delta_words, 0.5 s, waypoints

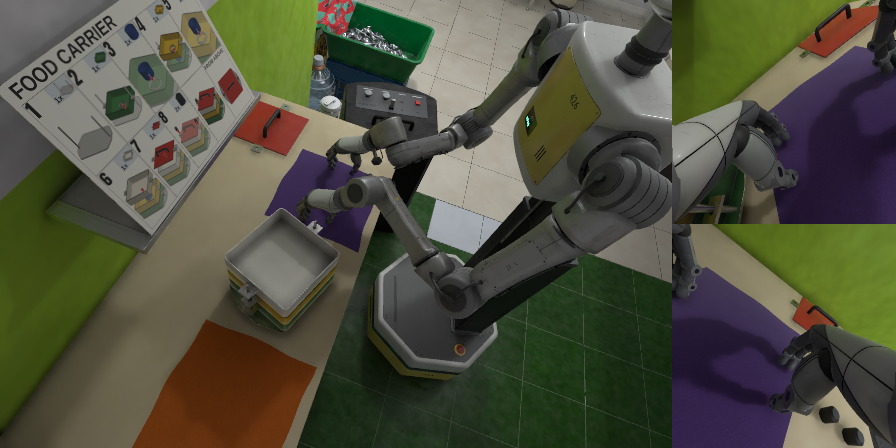R 155 973 855, -1 100 0, -93 -1 36, 49, tips 13 18 135, 25 83 135, 6 83 136, -12 84 132. L 80 973 661, -1 100 0, 94 1 -35, 48, tips 13 -19 134, 25 -83 135, 7 -83 135, -11 -83 131. Base. Camera 1817, 11 83 54, 99 -14 0

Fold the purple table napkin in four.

R down 12 ccw 1 tipright 1 close 1t500500499m500500500r500501500 L down 12 cw 1 open 1t500500500i500500500m500500500r500500500 B500500500
